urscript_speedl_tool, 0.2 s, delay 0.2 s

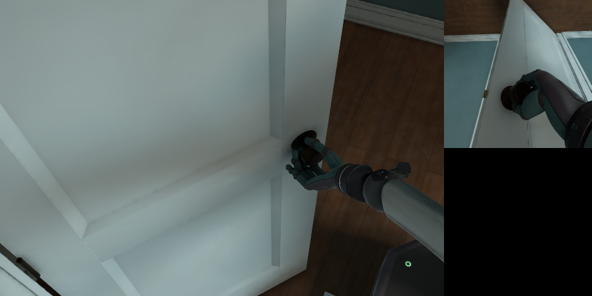R 102 1007 613, -48 1 88, -28 94 -17, 18, tips 11 29 122, 23 67 124, 4 58 123, -12 60 122, -28 88 110. Camera 1969, -7 85 52, 100 8 0

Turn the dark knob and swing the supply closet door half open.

speedl(in_tool([-0.009, 0.004, -0.089, 0.06, 0.14, 0.00]), a=5)
rq_move(245)
set_thumb([0.006, 0.000, 0.000])
set_index([0.000, 0.010, 0.005])
set_middle([0.000, 0.000, 0.000])
set_ring([0.000, 0.000, 0.000])
set_little([0.000, 0.000, 0.000])
